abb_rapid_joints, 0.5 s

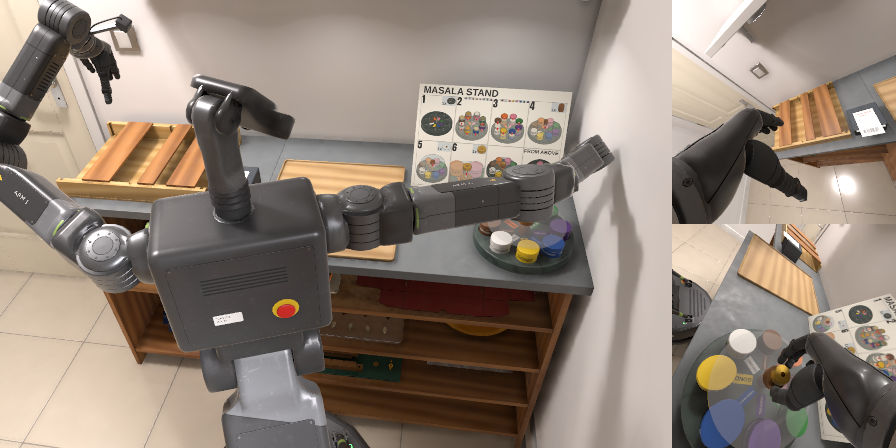R joints 86 94 -106 42 142 -86 -108, 233 -712 107, 1 0 -100, 66 75 1, 36, tips 15 21 124, 23 72 125, 6 72 125, -10 40 66, -21 39 59. L joints 111 45 -65 90 79 -102 41, 493 242 466, 1 0 -100, -100 2 -1, 96, tips 15 12 123, 21 -106 124, 4 -106 125, -13 -107 122, -28 -104 102. Torso joints 342. Base. Camera -759 -55 1053, 74 -12 -66, -20 -98 -5
T_ROB_R: MoveAbsJ [86.4,93.6,-106.0,42.5,142.0,-86.2,-107.5], vmax, fine, tool0;
T_ROB_R: g_MoveTo 36.4;
T_ROB_R: Set_thumb [15.1,21.0,124.2];
T_ROB_R: Set_index [23.4,72.4,124.8];
T_ROB_R: Set_middle [5.9,72.4,124.9];
T_ROB_R: Set_ring [-9.6,40.1,65.7];
T_ROB_R: Set_little [-21.3,39.2,59.5];
T_ROB_L: MoveAbsJ [111.5,45.0,-65.1,90.2,78.8,-102.3,40.6], vmax, fine, tool0;
T_ROB_L: g_MoveTo 96.0;
T_ROB_L: Set_thumb [15.1,12.0,123.1];
T_ROB_L: Set_index [21.1,-105.7,124.2];
T_ROB_L: Set_middle [4.0,-106.2,125.3];
T_ROB_L: Set_ring [-12.5,-106.9,121.5];
T_ROB_L: Set_little [-28.1,-104.4,102.2];
Set_torso [341.8];
Set_base [0.0,0.0,0.0];

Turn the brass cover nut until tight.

T_ROB_R: MoveAbsJ [86.4,93.4,-106.0,42.2,141.9,-86.3,-107.5], vmax, fine, tool0;
T_ROB_R: g_MoveTo 26.5;
T_ROB_R: Set_thumb [15.1,25.0,124.2];
T_ROB_R: Set_index [23.5,63.4,124.8];
T_ROB_R: Set_middle [5.9,68.4,124.9];
T_ROB_R: Set_ring [-9.6,39.4,65.8];
T_ROB_R: Set_little [-20.6,38.8,59.6];
Set_base [-0.2,0.0,0.0];
